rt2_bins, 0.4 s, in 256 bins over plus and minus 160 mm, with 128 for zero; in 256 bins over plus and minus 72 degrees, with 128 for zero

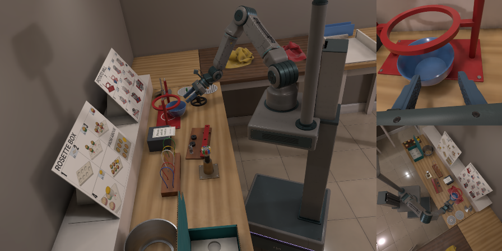R 611 -41 76, 64 56 -52, 62 -78 -8, 58. Base. Camera -164 1330 995, 41 -71 -58, -90 -42 -13

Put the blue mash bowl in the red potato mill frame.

0 120 146 110 120 128 129 94 128 128 128
